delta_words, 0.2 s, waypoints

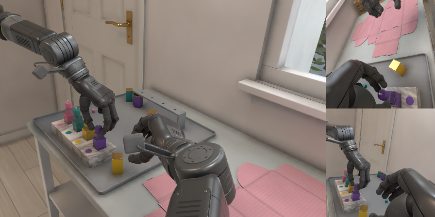R -40 314 460, -54 70 47, 10 -50 86, 36, tips 15 21 124, 21 72 125, 4 72 125, -12 73 122, -28 75 109. L -155 374 626, 0 100 0, -96 0 29, 24, tips 15 -27 124, 24 -66 125, 6 -66 125, -10 -41 63, -21 -39 57. Base. Camera 472, 2 44 90, 100 -5 0

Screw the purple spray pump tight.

R right 0 open 1t500500500i500500500m500500500r500500500l500500500 L up 1 ccw 23 close 1t500499500i500500500m500501500r500500502l501501501 B500500500
